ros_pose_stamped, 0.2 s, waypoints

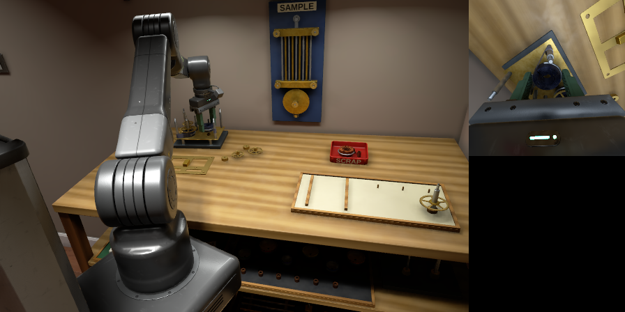R 670 371 77, 0 0 -100, -100 7 0, 54. Base. Camera -240 -450 592, 70 54 -47, 58 -81 -8
pose: {position: {x: 0.6704, y: 0.3714, z: 0.0771}, orientation: {x: -0.680, y: 0.733, z: 0.000, w: 0.000}}
gripper: {position: 0.0537}
base: {forward: 0.0000, left: 0.0000, turn_left: 0.000}

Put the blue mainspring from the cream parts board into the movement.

pose: {position: {x: 0.6707, y: 0.3708, z: 0.0720}, orientation: {x: -0.680, y: 0.733, z: 0.000, w: 0.000}}
gripper: {position: 0.0439}
base: {forward: 0.0000, left: 0.0001, turn_left: 0.000}
